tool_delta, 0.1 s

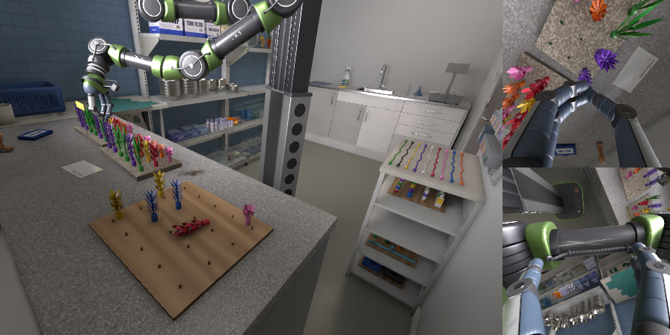R -242 -226 1256, 0 100 0, -91 0 -42, 126, tips 0 -75 146, 12 74 147, -12 74 147. L -556 263 892, -1 100 0, -16 0 -99, 0, tips 0 3 144, 12 -4 146, -12 -3 146. Base. Camera 1324, 3 45 89, 100 -6 0

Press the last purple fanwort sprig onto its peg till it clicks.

R500501500 L501498515501500500500t500491496i500506497m500508497 B500500500
